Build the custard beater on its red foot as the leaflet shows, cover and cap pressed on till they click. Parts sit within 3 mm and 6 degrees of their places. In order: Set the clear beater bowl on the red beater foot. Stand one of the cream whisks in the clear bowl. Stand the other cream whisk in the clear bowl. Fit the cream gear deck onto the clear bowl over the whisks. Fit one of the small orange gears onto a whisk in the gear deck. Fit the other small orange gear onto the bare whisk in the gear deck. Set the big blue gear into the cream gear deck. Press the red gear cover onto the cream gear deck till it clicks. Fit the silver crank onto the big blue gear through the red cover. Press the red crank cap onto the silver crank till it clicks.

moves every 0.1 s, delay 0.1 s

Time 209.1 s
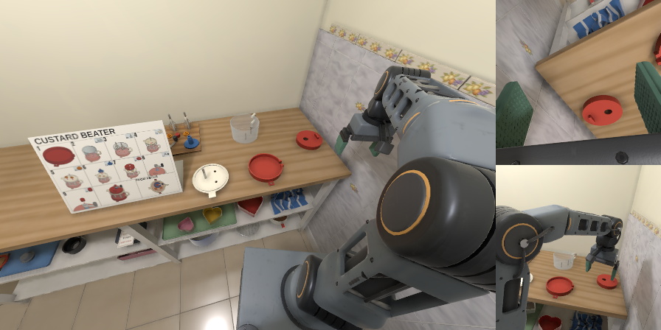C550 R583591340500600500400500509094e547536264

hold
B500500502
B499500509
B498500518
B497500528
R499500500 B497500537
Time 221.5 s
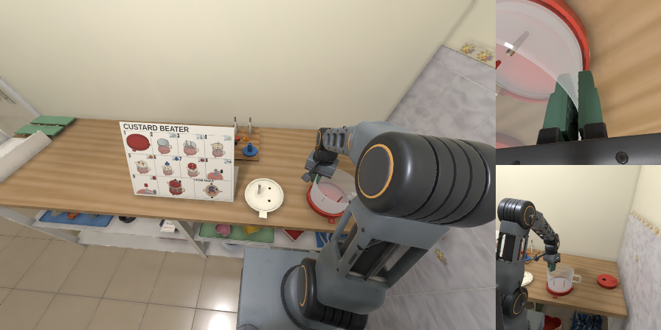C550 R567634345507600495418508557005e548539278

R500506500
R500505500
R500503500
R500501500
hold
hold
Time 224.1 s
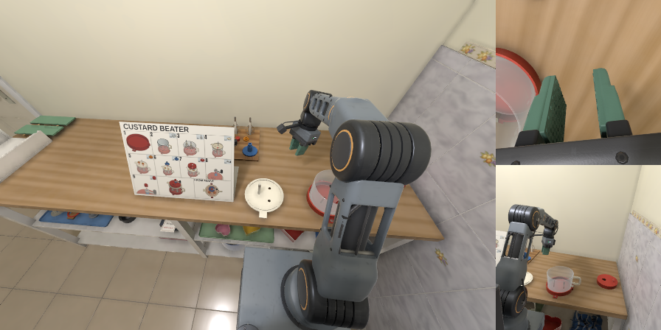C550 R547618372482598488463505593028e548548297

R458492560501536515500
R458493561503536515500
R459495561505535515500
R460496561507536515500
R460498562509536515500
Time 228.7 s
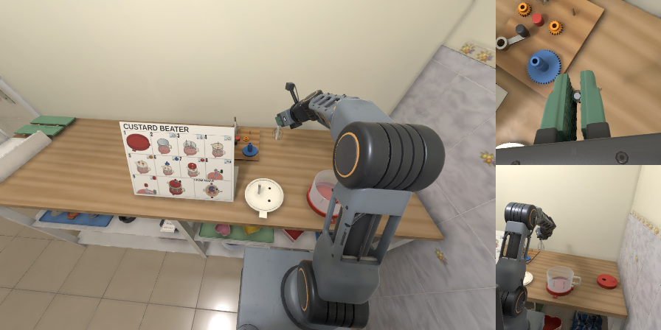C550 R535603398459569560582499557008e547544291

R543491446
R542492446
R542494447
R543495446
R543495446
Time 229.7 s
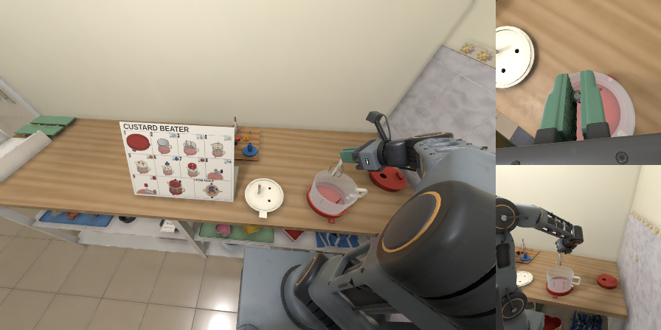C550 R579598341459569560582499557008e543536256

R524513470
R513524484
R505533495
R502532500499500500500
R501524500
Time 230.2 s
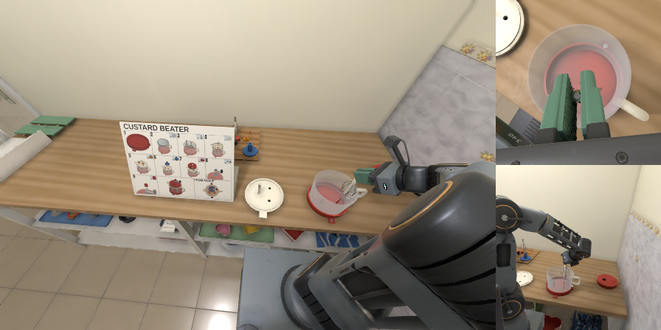C550 R588609330459569559582500558008e546536258

R500512499
R500504500
R500500500
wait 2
R499501500
R499502500
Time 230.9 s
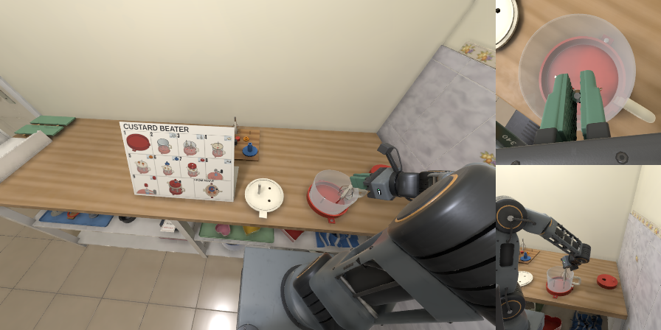C550 R588614330459570559582500557008e549536260

R499504500
R500505500
R500506500
R500506500
R500506500
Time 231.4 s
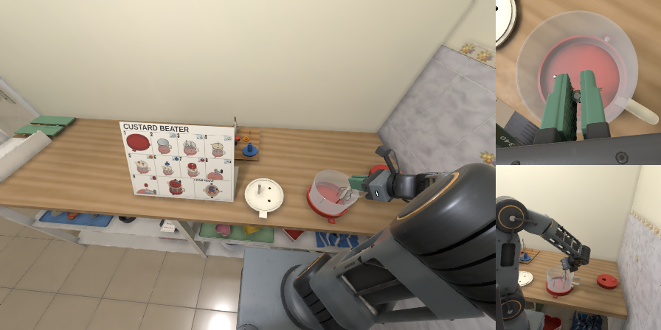C550 R588617330459570559582500557008e549536260

R500506500
R500506500
R500505500
R500505500
R500506500
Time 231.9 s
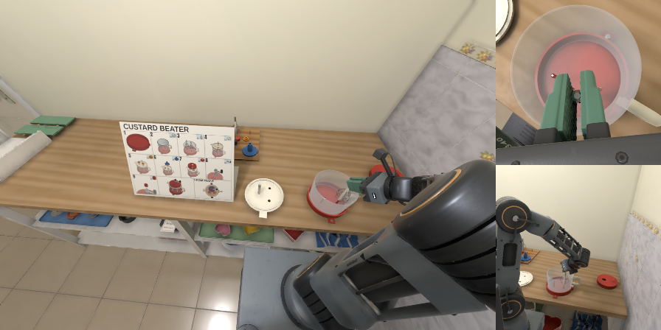C550 R588620330459570559582500558008e551536261

R500506500
R500506500
R500506500
R500506500
R500505500
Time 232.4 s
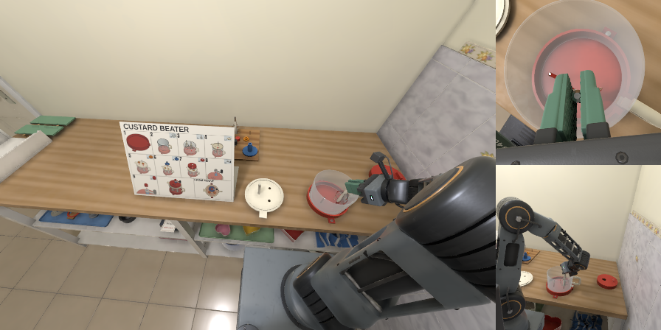C550 R588623330459569559582500557008e553537263

R500505499
R500506500
R500506500
R500506500
R500505500
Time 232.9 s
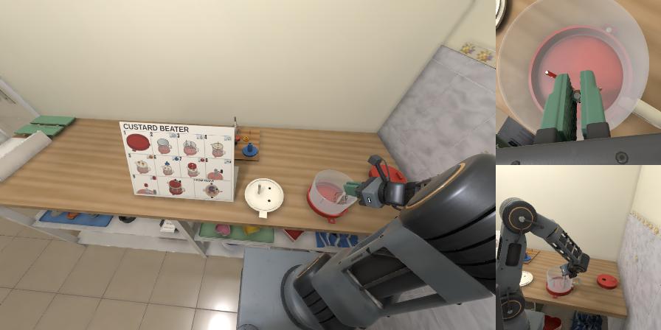C550 R588626330459569559582500558008e555537264

R500505500
R500504500
R500503500
hold
R500501500
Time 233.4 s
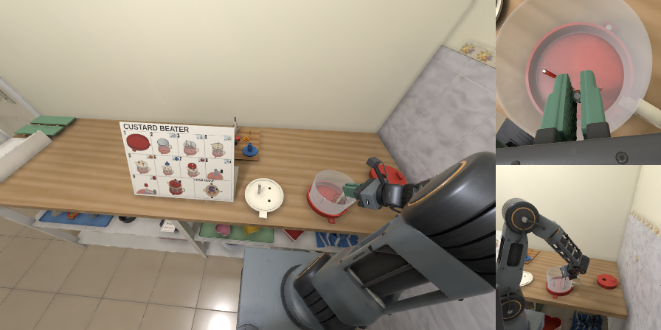C550 R588628330459569559582500557008e556537265

hold
hold
R500501500500500499511
hold
hold
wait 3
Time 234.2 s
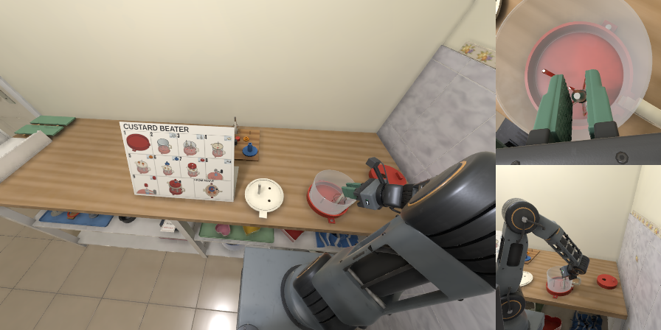C550 R588628330459570559582499557019e556537265

R500495500
R500487500500500501500
R499480502
R496478505
R487479514500501500509
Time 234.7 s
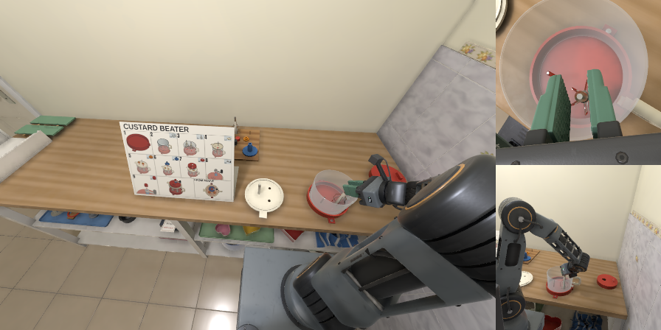C550 R587624330459569559582500557019e553537263

R475482527
R464486539501501501500
R457488546502502501500
R454490548502503501500
R452491549502503501500
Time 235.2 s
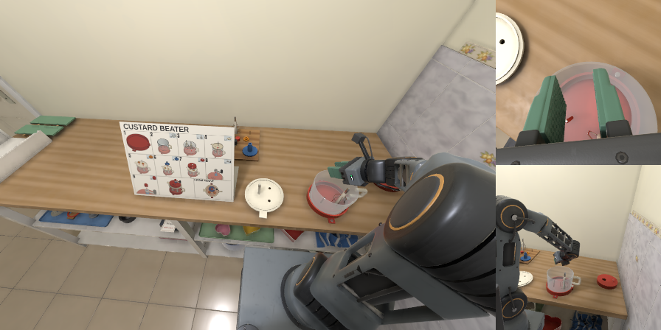C550 R573615345460569560583500556028e547536261

R453494550502502502500
R453495550502502502500
R453496550502503501500
R452496550503503501500
R453497549
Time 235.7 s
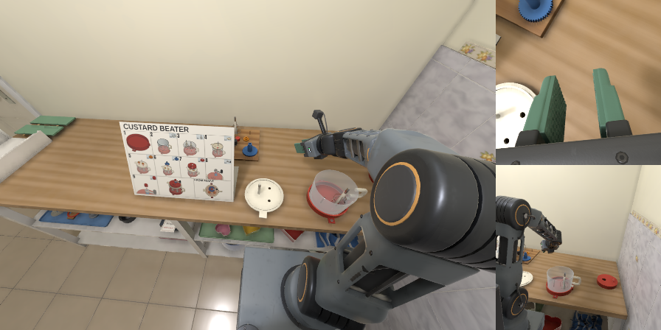C550 R548611372461566564585500552028e547537269

R453498550502502501500
R452499551502503501500
R453499550503503501500
R453500550503502502500
R453501551502502502500
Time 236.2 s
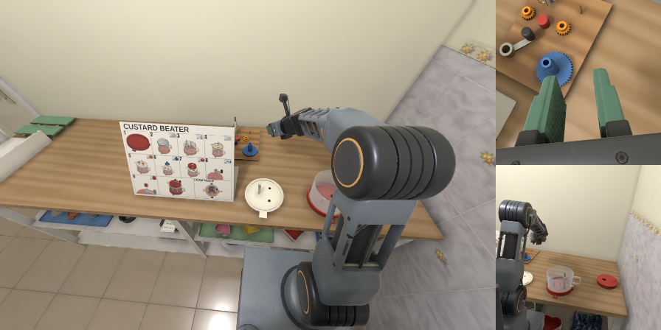C550 R524610398463563568588500548028e543543288

R453502551502503501500
R453502550502503501500
R453504549503502501500
R455506548502502501500
R460508543502502501500
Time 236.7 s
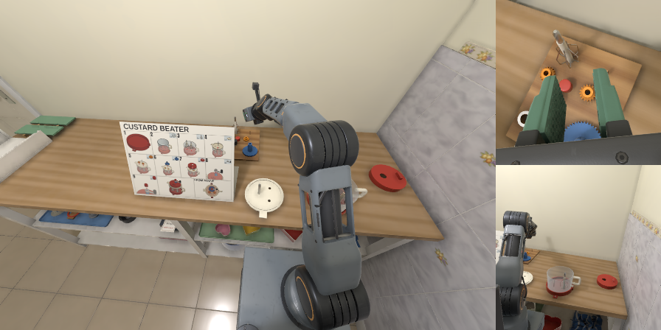C550 R499611424464560571589500545028e533557309

R466511537502502501500
R476514526
R488515514
R497511506
hold
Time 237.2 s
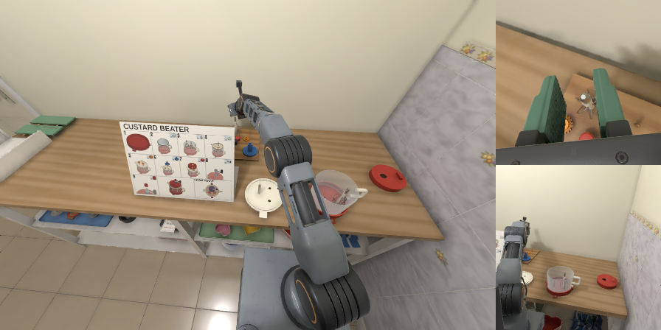C550 R484617440465559573590500543028e524578323

hold
hold
R500504500
R500509500
R500516500
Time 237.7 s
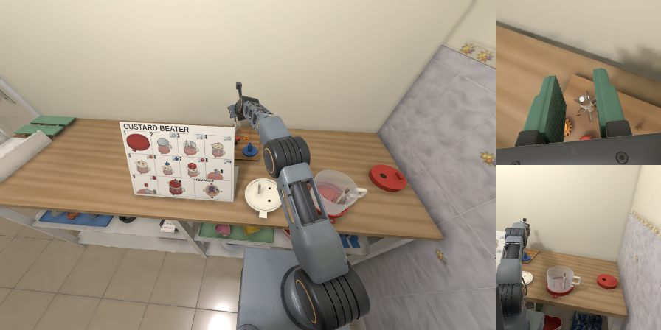C550 R484619441465559573590500543028e524579324

R500520500501501500500
R500518500
R500512499500500500500
R501505499
hold
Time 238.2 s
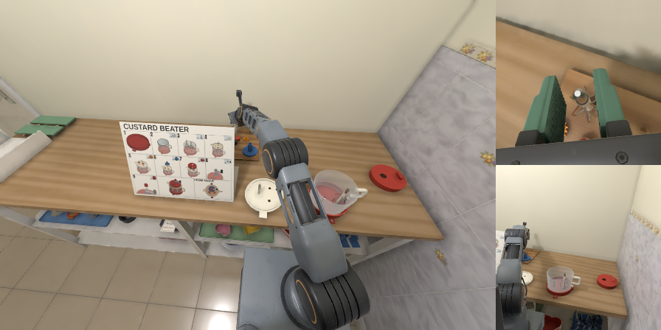C550 R484627441466558574591500542028e524581324

hold
R500500500500500500472
hold
hold
hold
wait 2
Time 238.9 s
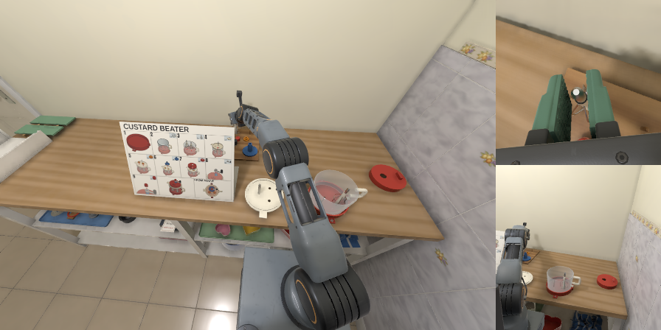C550 R484627441466558574591500542013e524581324

hold
hold
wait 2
R500492500
R500484500
R501476499
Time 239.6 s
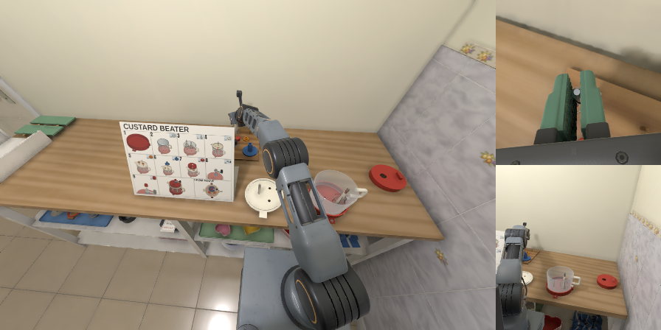C550 R484626441466558574591500542008e524580324

R502473498500499500500
R505476491499493500500
R509481481499486499500
R514486472499480499500
R518488464498474498500
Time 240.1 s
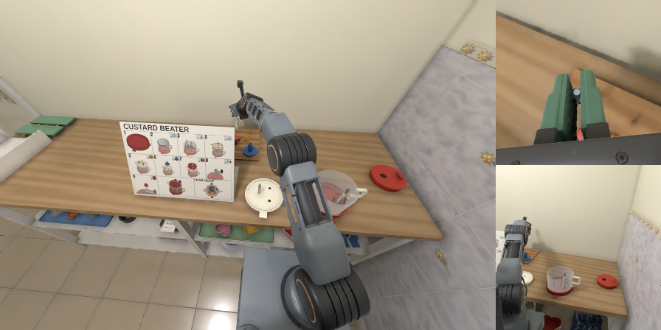C550 R486614437459559570586500551008e527573321

R522489452496466496500
R526488441495458494500
R530488435494454490500
R533490433495451487500
R535492432496450485500
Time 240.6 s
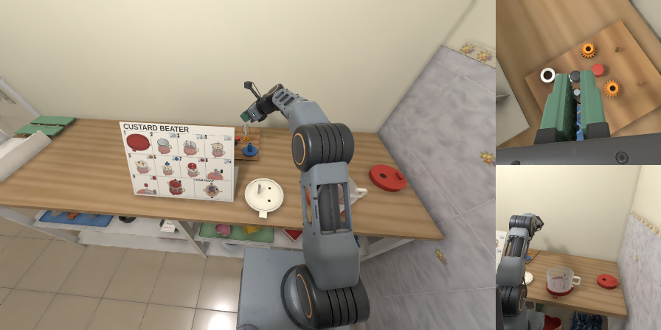C550 R497608410433568530540498592008e538560313

R537493434498450484500
R539493437501449485500
R540493441503448487500
R541493445504448491500
R542493447503447494500
